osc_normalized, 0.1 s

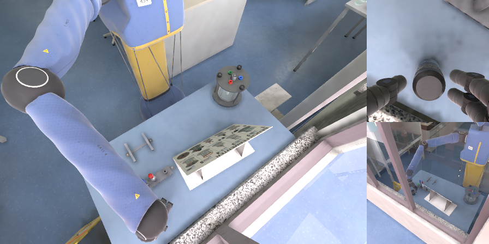R 963 -492 85, 0 0 -100, -46 89 0, 62, tips 0 -43 177, 15 41 178, -15 41 178. Base. Camera 962 -373 922, -35 24 -90, 55 83 0

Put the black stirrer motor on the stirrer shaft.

[0.000, 0.000, 0.000, 0.000, 0.000, 0.000, 0.18, 0.000, 0.000, 0.000, 0.000, 0.000, 0.000, 0.000, 0.000, 0.000, 0.000, 0.000, 0.000]
